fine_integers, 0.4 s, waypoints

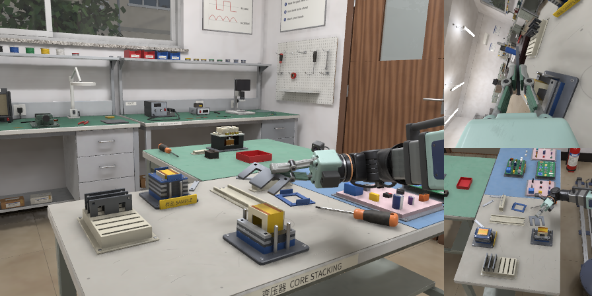R 621 -10 141, 48 87 -6, 32 -24 -92, 6. Base. Camera 25 510 343, 83 -52 -19, -53 -85 2
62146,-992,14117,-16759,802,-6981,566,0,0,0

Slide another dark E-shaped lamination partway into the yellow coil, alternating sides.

57826,-6298,8626,-15245,5359,-6321,6,-1,-5,0
